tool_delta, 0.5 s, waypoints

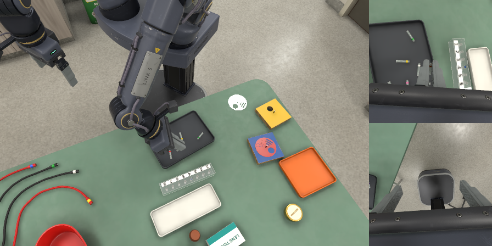R -346 531 438, 0 100 0, -84 0 54, 110. L -4 690 287, 59 80 -5, 21 -21 -96, 5. Camera 753, 1 88 47, 100 -1 0

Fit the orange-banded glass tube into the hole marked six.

R500500500500500500500 L482562490477550532498
